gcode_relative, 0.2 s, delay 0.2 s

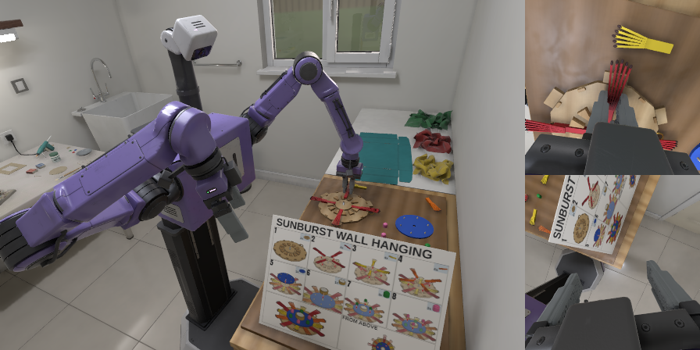R 396 -245 405, 24 20 -95, 64 -77 0, 94. L 387 437 48, 0 0 -100, 99 15 0, 15. Base. Camera 732 -595 791, -51 68 -52, 83 55 -9

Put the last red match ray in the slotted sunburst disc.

T2 G91 G1 X1.0 Y-2.5 Z-0.5 A0.0 B-0.1 C0.3 S0.1
